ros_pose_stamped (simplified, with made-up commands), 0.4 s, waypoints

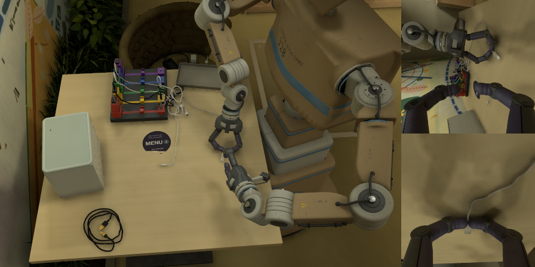R 356 99 -1, 22 35 -91, -84 54 0, 0, tips 0 -9 129, 0 8 129. L 400 195 130, -2 -93 -37, 1 37 -93, 22, tips 0 20 130, 0 -19 131. Base. Camera 685 729 1124, -20 -53 -82, -94 34 1
right_pose: {position: {x: 0.3563, y: 0.0991, z: -0.0010}, orientation: {x: -0.468, y: 0.858, z: 0.101, w: 0.186}}
right_gripper: {position: 0.0000}
right_thumb: {thumb_x: 0.0000, thumb_y: -0.0085, thumb_z: 0.1287}
right_index: {index_x: 0.0000, index_y: 0.0077, index_z: 0.1294}
left_pose: {position: {x: 0.3997, y: 0.1949, z: 0.1301}, orientation: {x: -0.007, y: -0.828, z: 0.560, w: 0.005}}
left_gripper: {position: 0.0220}
left_thumb: {thumb_x: 0.0000, thumb_y: 0.0196, thumb_z: 0.1302}
left_index: {index_x: 0.0000, index_y: -0.0190, index_z: 0.1306}
base: {forward: 0.0000, left: 0.0000, turn_left: 0.000}

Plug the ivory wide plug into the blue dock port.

right_pose: {position: {x: 0.3557, y: 0.0983, z: 0.0022}, orientation: {x: -0.468, y: 0.858, z: 0.100, w: 0.186}}
right_thumb: {thumb_x: 0.0000, thumb_y: -0.0052, thumb_z: 0.1279}
right_index: {index_x: 0.0000, index_y: 0.0008, index_z: 0.1265}
left_pose: {position: {x: 0.3999, y: 0.1942, z: 0.1304}, orientation: {x: -0.005, y: -0.829, z: 0.559, w: 0.005}}
left_gripper: {position: 0.0222}
left_thumb: {thumb_x: 0.0000, thumb_y: 0.0202, thumb_z: 0.1303}
left_index: {index_x: 0.0000, index_y: -0.0194, index_z: 0.1310}
base: {forward: 0.0000, left: -0.0001, turn_left: 0.000}
